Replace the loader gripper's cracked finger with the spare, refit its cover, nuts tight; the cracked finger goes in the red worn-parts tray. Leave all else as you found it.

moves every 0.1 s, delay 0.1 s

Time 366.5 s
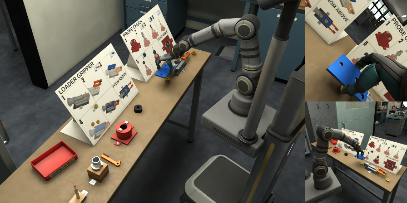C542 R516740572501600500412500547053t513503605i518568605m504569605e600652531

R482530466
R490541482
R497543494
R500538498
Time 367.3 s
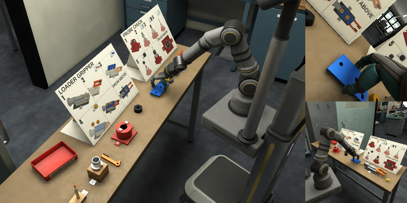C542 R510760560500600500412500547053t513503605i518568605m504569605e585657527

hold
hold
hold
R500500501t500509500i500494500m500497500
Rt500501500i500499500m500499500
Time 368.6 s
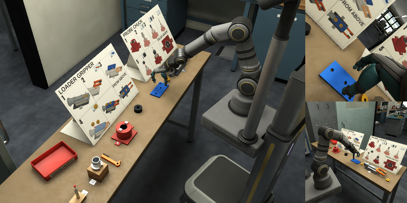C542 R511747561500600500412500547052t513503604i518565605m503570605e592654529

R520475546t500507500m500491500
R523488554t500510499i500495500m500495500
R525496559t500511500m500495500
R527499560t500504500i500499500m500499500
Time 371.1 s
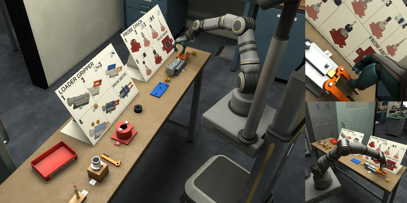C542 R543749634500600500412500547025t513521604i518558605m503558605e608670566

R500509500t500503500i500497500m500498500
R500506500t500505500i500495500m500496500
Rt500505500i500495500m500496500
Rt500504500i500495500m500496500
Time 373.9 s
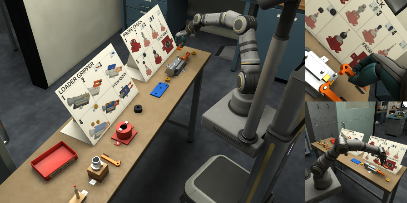C542 R542737633500600500413500548008t513528604i517548605m503549605e608666561

R482489457500513500500
R482496457500513500500
R484499461500512500500
R487499468500509500500
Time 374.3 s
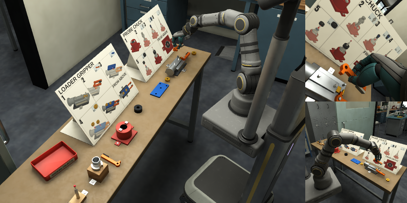C542 R536732619500600500421500561008t513528604i517548605m503549605e605657548

R490500475
R494499485
R497500493
hold
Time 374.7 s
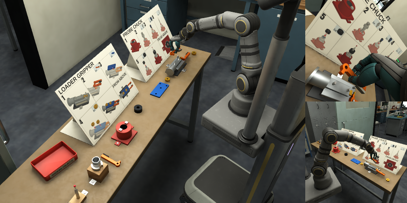C542 R532732609500600500426499567008t513528604i517548605m503549605e603654541

R500500500
hold
hold
B499505500
B498513500
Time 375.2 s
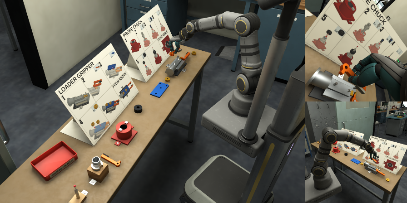C542 R532732609500600500426500567008t513528604i517548605m503549605e603654540

B496523500
B495533499
B493541499
B492549499
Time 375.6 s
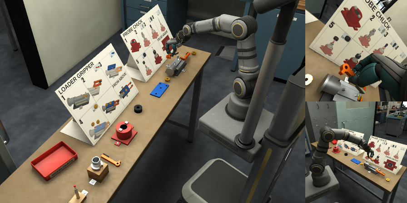C542 R524732598500600500426500567008t513528604i517548605m503549605e595654529

B491555499
B490561499
Rt501517494i500489496m501495497 B489565500
B489568500
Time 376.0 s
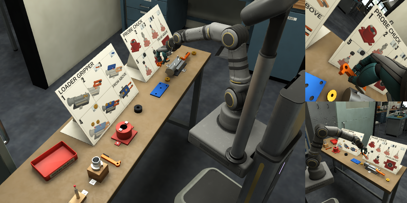C542 R512732580500600500426500567008t513528604i517548605m503549605e584654514

B489569499
B489569499
B489567499
B489564499
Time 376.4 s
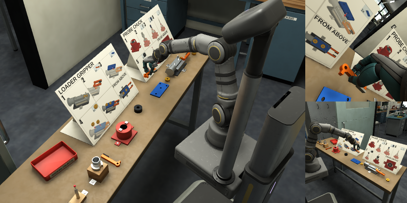C542 R495732555500600500426500568008t512528604i518548606m504550605e567654490

B490560499
B491555499
B492548499
B494540499
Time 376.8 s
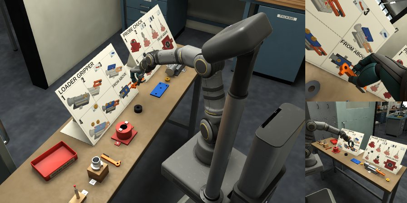C542 R480732535500600500427500568008t512528604i518548606m504550605e552654468

B495531500
B496522500
B498512500
hold
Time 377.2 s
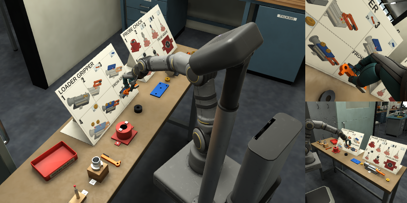C542 R473732525500600500427500568008t512528604i518548606m504550605e544654457

hold
hold
hold
R497499490
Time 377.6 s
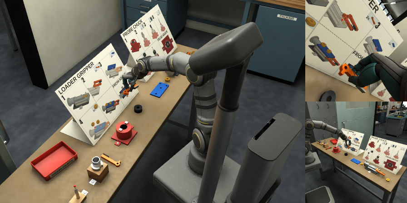C542 R473732525500600500427500568008t512528604i518548606m504550605e543654456

R493499478
R487498462
R483497451
R480497443
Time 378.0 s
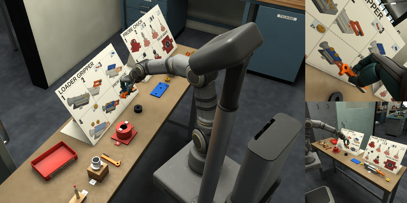C542 R470732516500600500427500568008t512528604i518548606m504550605e543653452

R479497439
R478497437
R478497437
R476496438t503517494m500494497
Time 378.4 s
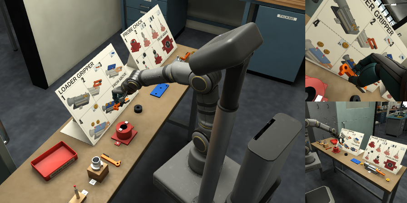C542 R463731495500600501427499568008t512528604i518548606m504550605e544651442

R473497440
R466498444499500500500
R460498448
R453498454
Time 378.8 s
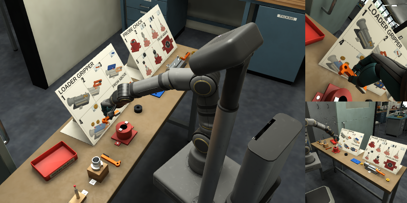C542 R453730473500600500426500568008t513528605i518549606m503550605e544650438

R448499460
R444500464
R443500466
R442500467500499500500
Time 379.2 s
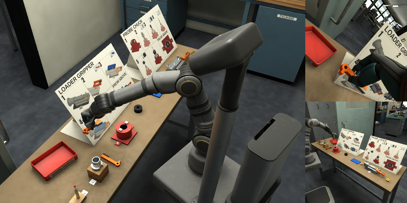C542 R434730459500600500427500568008t513528605i518549606m503550605e531654442

R442500468
R442500468500499501500
R443502468
R445509469
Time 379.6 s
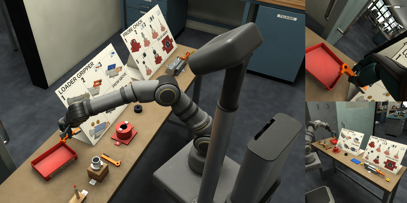C542 R413730447501600500426501567008t513528605i518549606m503550605e513665442

R450519472
R465530481
R480537490
R492535497
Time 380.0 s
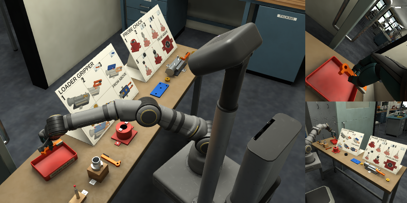C542 R398737438501600500426501567008t513528605i518549606m503550605e497683436

R497529500
R499518500
hold
hold
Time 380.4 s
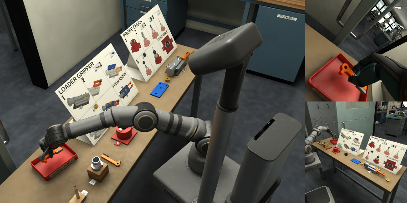C542 R396747437500600500426500567008t513528605i518549606m503550605e494689435

R501499501
hold
R501500501
R502507502501500499500
R504515502503500497500
R503523501504500496500
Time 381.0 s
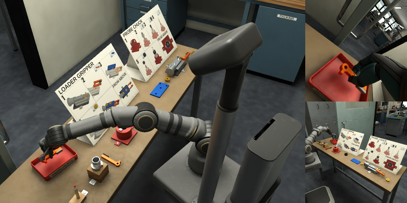C542 R396748437501600501426500567008t513528605i518549606m503550605e494690434

R502527500505500496500
R501525501
R501519501
R501511501
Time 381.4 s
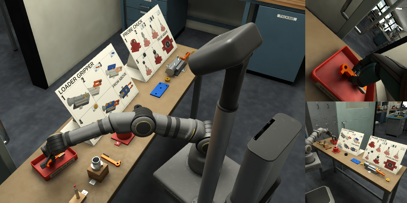C542 R397756438505600505426500567008t513528605i518549606m503550605e492694433

hold
hold
hold
Rt500509497i500494498m500498499
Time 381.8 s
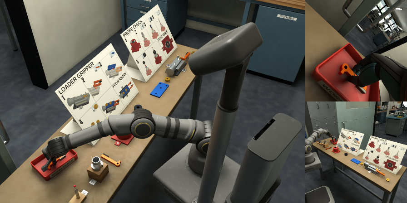C542 R397759438505600506426499567008t513528605i518549606m503549604e492695432

Rt500501500i500499500m500499500
R500499501499500500500t500499500i500501500m500501500
R500498501498500501500t500499500i500502500m500502500e502498507
R501493501497500502500t500499500i500503500m500503500
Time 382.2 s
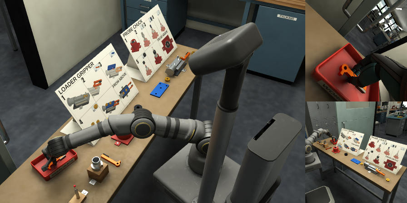C542 R397759438504600505426500567012t513526605i518550606m503551605e492695433

R501487501496499503500t500498500i500503500m500503500
R501478501496492503500t500494500i500508500m500506500
R502473502497485503500t500499499i500503499m500501500
R507467503498480502500t500495499i500506499m500505500
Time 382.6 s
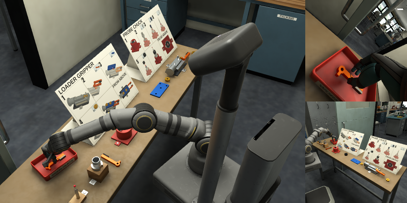C542 R397754438501600501423500563020t513523605i518555606m503555605e494691436

R514465505499479501500t500491500i500510500m500510501
R524470508499479500500m500510500
R533478511499478500500
R540488514500478499500t500497500
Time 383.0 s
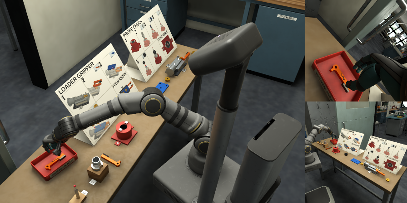C542 R402744439500600500409499542037t512515605i518564605m503565605e501678443

R543494514500478499500
R543498514500478499500
R543500514499478499500
R543500515499479499500
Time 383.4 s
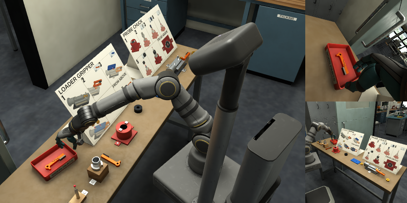C542 R417741444500600501401500516040t512513605i518565605m503566605e514666452

R543501514499479499500
R543501512499478499500
R544500509500478500500e538501536
R544500505499478500500e538505536
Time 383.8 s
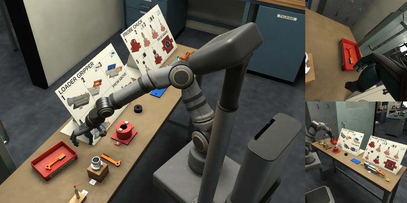C542 R432742448500600500401500489040t512513605i518565605m503566605e527662461

R544500501499478500500e538509534
R544501497499478499500e536512532
R543501494499478499500e535515530
R540503492499478499500e531518528
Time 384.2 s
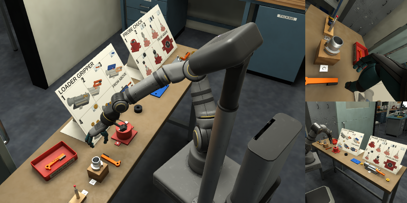C542 R448742448500600501407500464040t512513605i518565605m503566605e540664472

R536507491499478500500e525522527
R528512491499478500500e515525526
R520516491500478499500e504528525
R510518493500478499500e494530523
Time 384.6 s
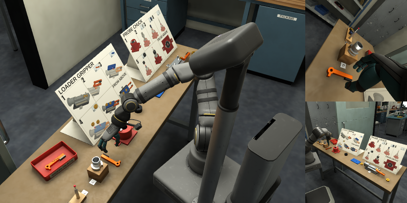C542 R460745445499600500420500440040t512513605i518565605m503566605e550670482

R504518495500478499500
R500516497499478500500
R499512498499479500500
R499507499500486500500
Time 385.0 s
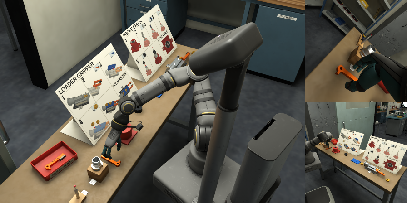C542 R461751443500600500439500421040t512513605i518565605m503566605e547681489

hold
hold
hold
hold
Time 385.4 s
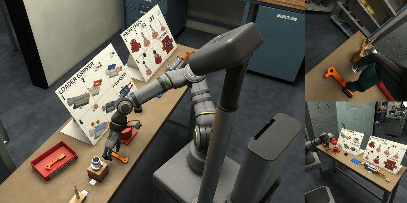C542 R461753443500600500446500416040t512513605i518565605m503566605e544686491

hold
R509499502t500504500i500497500m500498500
R518499504t500506500i500495500m500496500
R524500505500504500500i500495500m500495500
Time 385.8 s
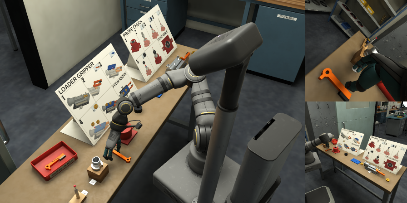C542 R462753443500600500446500416037t513515605i518564605m503565605e545685491

R522500505499507499500t500504500i500495500m500496500
R514500503t500500499i500499500
R507500502500504499500t500505499i500497499
R502500501500501500500t500501500i500499500m500499500
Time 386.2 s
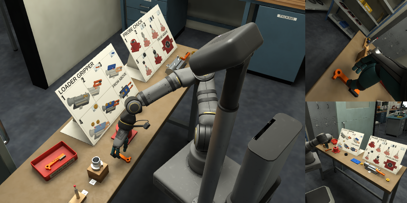C542 R469753444500600500441500419028t513519604i518559605m503560605e553683491

Rt500502500i500497500
Rt501508499i500494499m500497500
R500500501t500499500i500501500m500499500
R501506501
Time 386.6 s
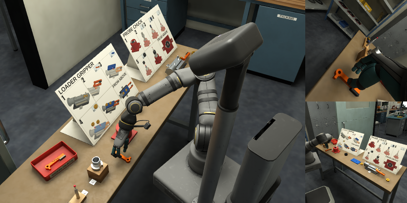C542 R469753444500600500440500420019t513524604i518555605m503558605e554683491

R502512501500501500500i500503501
R502516501
R501515501
R500513501
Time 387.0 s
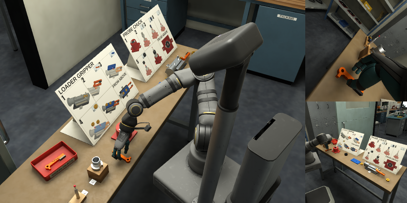C542 R470758445500600500440500420025t513520604i518558606m503559605e553684491

R500509501t500502500i500496499m500498500
R500505501t500504500i500494499m500496500
Ri500495500m500496500
Rt500504500i500496500m500496500
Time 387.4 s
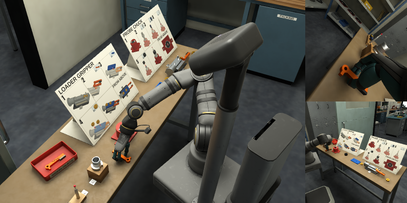C542 R470760445500600500440500420019t513523604i518554605m503556605e552684491

R500500500t500503500i500496500m500496500
Rt500503500i500495500m500496500
Rt500503500i500496500m500496500
Rt500499500i499500500m500496500
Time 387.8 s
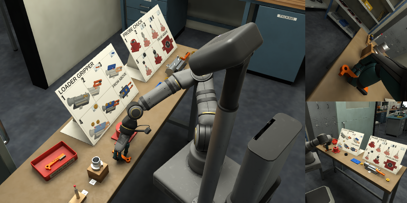C542 R470760445500600500440500420012t513526604i518549605m503551605e552684491

Ri500501500m500496500
Rt500501500i500499500m500499500
Rt501507498i500495498
Rt501513496i499491497m500498498
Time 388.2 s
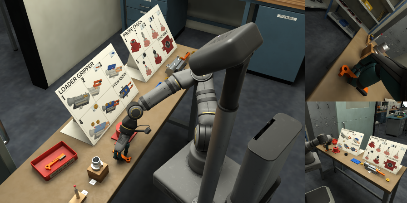C542 R470760445500600500440500420011t513525604i518549606m503549605e552684491

Rt501516495i499490496m501496498
hold
hold
R500498501t502513496
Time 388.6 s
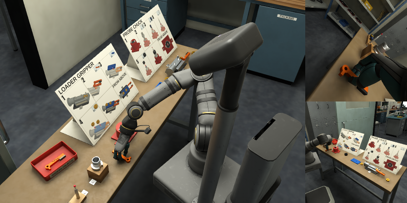C542 R470760445500600500440500420008t513527604i517548605m504549605e552684491

R500495501
R501487500
R501478500500501500500
R500465500500508500500
